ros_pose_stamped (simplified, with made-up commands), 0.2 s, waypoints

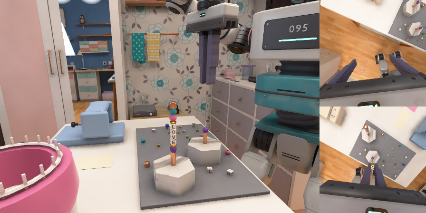R 452 -92 1015, 1 0 -100, -15 -99 0, 13. L 355 234 1065, 0 0 -100, 0 -100 0, 128. Base. Camera 868 231 1078, -60 -76 -25, -78 63 -2
right_pose: {position: {x: 0.4524, y: -0.0916, z: 1.0148}, orientation: {x: 0.997, y: -0.075, z: 0.003, w: 0.002}}
right_gripper: {position: 0.0129}
left_pose: {position: {x: 0.3548, y: 0.2340, z: 1.0653}, orientation: {x: 1.000, y: 0.000, z: 0.000, w: 0.000}}
left_gripper: {position: 0.1280}
base: {forward: 0.0000, left: 0.0000, turn_left: 0.000}

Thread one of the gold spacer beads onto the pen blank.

right_pose: {position: {x: 0.4530, y: -0.0909, z: 0.9924}, orientation: {x: 0.997, y: -0.074, z: 0.003, w: 0.001}}
right_gripper: {position: 0.0100}
left_pose: {position: {x: 0.3548, y: 0.2330, z: 1.0654}, orientation: {x: 1.000, y: 0.000, z: 0.000, w: 0.000}}
base: {forward: 0.0001, left: 0.0000, turn_left: 0.000}
